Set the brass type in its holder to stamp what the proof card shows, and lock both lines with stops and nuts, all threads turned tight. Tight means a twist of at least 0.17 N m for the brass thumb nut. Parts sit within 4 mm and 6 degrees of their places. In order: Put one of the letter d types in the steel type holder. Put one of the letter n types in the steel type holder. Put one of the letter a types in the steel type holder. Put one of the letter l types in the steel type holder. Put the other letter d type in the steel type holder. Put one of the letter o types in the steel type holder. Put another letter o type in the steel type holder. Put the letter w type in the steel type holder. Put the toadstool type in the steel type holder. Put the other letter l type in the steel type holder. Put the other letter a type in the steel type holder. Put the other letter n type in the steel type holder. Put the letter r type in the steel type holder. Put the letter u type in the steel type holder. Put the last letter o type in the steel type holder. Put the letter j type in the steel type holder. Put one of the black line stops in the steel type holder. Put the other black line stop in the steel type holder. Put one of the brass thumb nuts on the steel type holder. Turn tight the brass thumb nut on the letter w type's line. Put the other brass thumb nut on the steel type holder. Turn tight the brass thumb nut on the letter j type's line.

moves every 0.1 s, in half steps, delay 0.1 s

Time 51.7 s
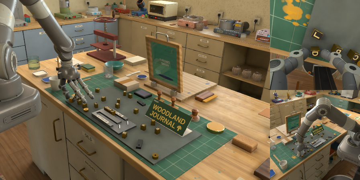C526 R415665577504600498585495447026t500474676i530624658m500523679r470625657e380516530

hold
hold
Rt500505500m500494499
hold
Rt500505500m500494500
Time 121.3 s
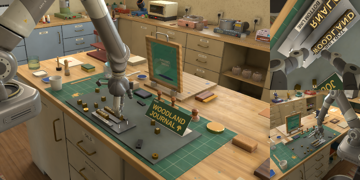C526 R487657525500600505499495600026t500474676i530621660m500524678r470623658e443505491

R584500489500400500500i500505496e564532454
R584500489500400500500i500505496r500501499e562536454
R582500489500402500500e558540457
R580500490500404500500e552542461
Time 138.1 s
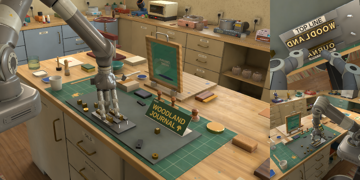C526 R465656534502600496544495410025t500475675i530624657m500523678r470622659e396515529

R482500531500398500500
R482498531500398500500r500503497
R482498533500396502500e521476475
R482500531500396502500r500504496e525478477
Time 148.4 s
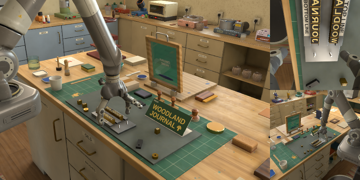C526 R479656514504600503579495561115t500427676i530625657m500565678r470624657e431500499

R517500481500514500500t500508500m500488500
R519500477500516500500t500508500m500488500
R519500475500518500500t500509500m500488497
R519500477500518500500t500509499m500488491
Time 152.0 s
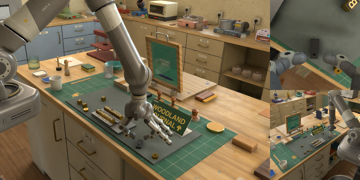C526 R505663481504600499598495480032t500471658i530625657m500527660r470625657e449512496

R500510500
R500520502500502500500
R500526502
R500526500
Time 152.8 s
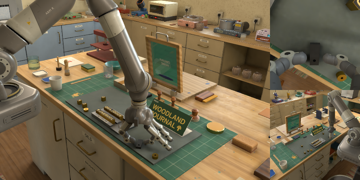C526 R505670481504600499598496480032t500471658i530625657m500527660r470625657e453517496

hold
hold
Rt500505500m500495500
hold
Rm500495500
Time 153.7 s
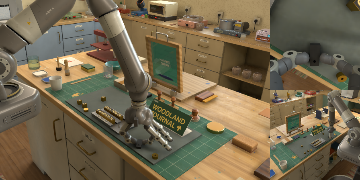C526 R505670481504600499598495480018t500477659i530625657m500519660r470625657e453517496

Rm500495500
Rt500504500m500501500
Rt500500499i500499501m500498498r500499500
Rt500502498i500495504m500495497r500497503
Rt500501498i500493506m500494497r500493506
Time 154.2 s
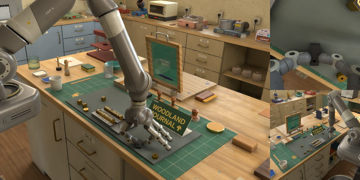C526 R505670481504600499598495480014t500479658i530624658m500516660r470624658e453517496

R500490500t500502499i500493506r500492506
R500472500t500503499i500492506m500494498r500492506
R497460510500492500500i500492506m500494498r500495503
R487458527498480500500t500505498i500492506m500493497r500498501
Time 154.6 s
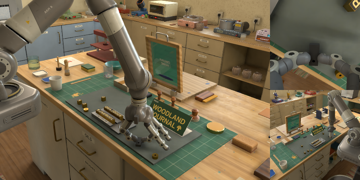C526 R505665482505600499598495482013t500478658i530614666m500515660r470610669e450513496

R475468559498460500500i500492505r500499500
R461486598500434500500i500492505m500493497r500501499
R453498621500420502500
R449500627500414502500i500493504r500504497
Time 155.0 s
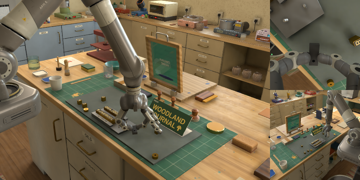C526 R498661501504600501596496526013t500479658i530605671m500515660r470603673e442508500

R456500611500426500500
R468500580500446500500
R483500547500468500500i500497501
R495500516
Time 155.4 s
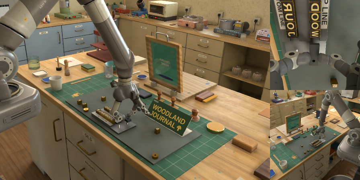C526 R490661520504600502576496565013t500479658i530600674m500515660r470602674e437508504

R498498502i500497501
R500498498i500496502
hold
R500500500502500502500
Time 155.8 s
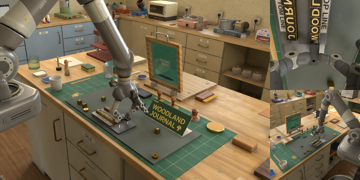C526 R490661520504600502576496565013t500479658i530595676m500515660r470602674e437508504

R500502502502500504500
R500502500502500504500
R500506500
R500508500
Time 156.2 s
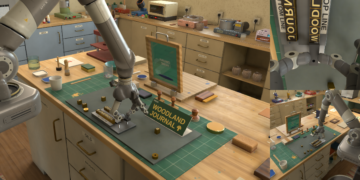C526 R490662520501600504576497565013t500479658i530595677m500515660r470602674e439509503

R500508500
R500508500
R498512500
R498514502
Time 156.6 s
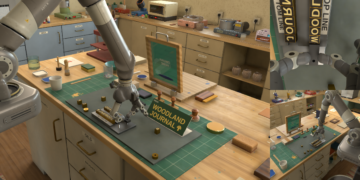C526 R490664520501600504576497565013t500479658i530595677m500515660r470602674e440510503

R500514500
R500510500
R500506500
R500504500
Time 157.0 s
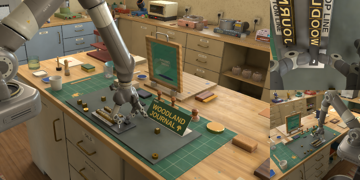C526 R490667521501600504576497565013t500479658i530595677m500515660r470602674e442512504

hold
hold
R500498498
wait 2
R500500500500498500500t500504498m500494497r500505497
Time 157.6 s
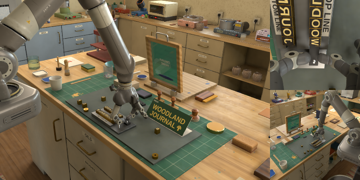C526 R490667520501600504576497565013t500479658i530595677m500515660r470602674e442512504

Rt500501499m500498499r500502499
Rt500499500m500501500r500501500
R500496500t500498500m500502500r500499501
R500484500t500496500m500504500
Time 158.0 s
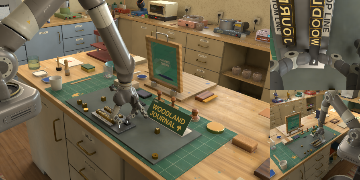C526 R490667521501600504575496566014t500478658i530595677m500516660r470603673e442512504

R500476500t500491500i500511494m500511500r500508495
R500480500t500494500i500517491
R500488500i500519489r500514490
R500494500i500516489r500508494
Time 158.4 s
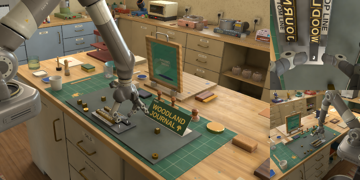C526 R490662520502600504575496566031t500472658i530610669m500526660r470610669e440509503

Ri500512491r500512490
Ri500510492r500510492
Rr500509493
Ri500503497
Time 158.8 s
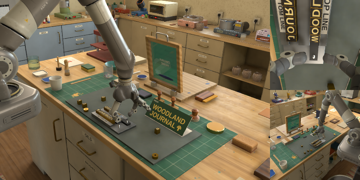C526 R490662520501600504575497566032t500471658i530623659m500527661r470623658e439509503

hold
R500498500t500496500m500504500
R500488500t500490503i500501499m500512506r500502498e486496507
R500478504498498500500t500488506e482490505
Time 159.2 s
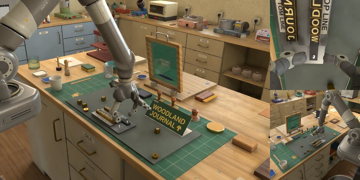C526 R490661520501600504575497566039t500468658i530624657m500531662r470623659e438509503

R507480522498484500500t500491506e492496504
R519488545500464500500e503508510
R531496580500436502500r500503497
R540500610498414500500
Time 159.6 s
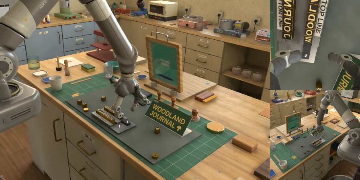C526 R494658531500600503554497584056t500459665i530624657m500538666r470623659e439510505

R545500622498406498500
R545500624500402498500
R545500622500402500500
R543500616500408498500
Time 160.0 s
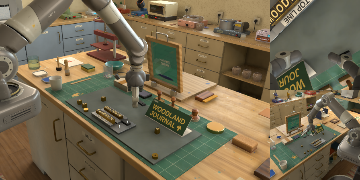C526 R503658557498600501483499598056t500459665i530624657m500538666r470622659e446524512

R533504592502428498500
R524510563502452498500
R514520529502476498500
R505526510
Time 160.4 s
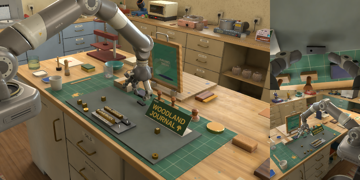C526 R509661572499600500445500584056t500459665i530624657m500538666r470622659e451536516

R500518502502500500500
R500506500
hold
hold
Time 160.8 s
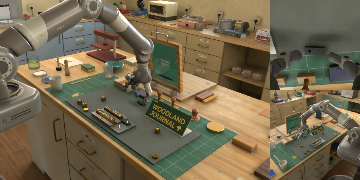C526 R509663572499600501445499584056t500459665i530624657m500538666r470622659e451537516

R500502502
R502506504
R502512504
R502516502502500498500
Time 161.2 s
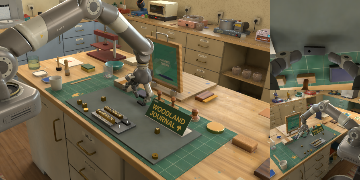C526 R509665573499600500445499584056t500459665i530624657m500538666r470622659e452539516

R502520502
R500522500
R500520500
R500512500
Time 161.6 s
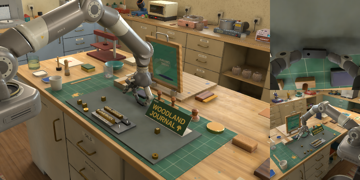C526 R510669573500600501445499584056t500459664i530624657m500538666r470622659e453541517

R500504500500500500500
hold
hold
Rt500505494m500495493r500502498
Rm500495494
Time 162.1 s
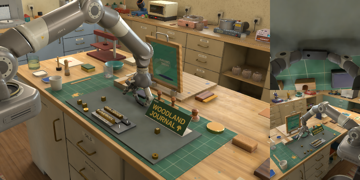C526 R510670573500600501445499584055t500460664i530624657m500538666r470622659e452542517

Rm500496495
Rt500499501m500501499
Rt500498504i500499501m500498500
Rt500501502i500494505m500495498r500499500
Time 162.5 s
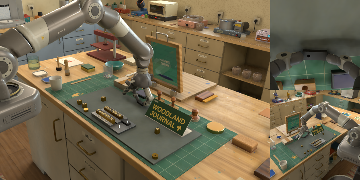C526 R510670573500600501445499584048t500463659i530624657m500534660r470621660e453542517

R498500500t500503500i500493506m500494498r500496503
R492498498t500504497i500492506m500495498r500495504
R486498499i500492506
R480500499t500503497i500492506m500496499r500500499
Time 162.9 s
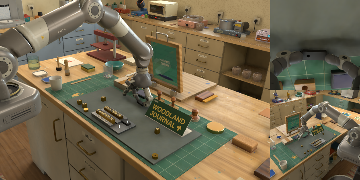C526 R509670573500600501445499584044t500464660i530617663m500531659r470613667e452540517

R480502499t500503498i500492505m500495499r500501500
R484502501i500492505m500494498r500499500
R490502501t500504498i500492505r500499500
R494502500i500492505m500494498r500495503
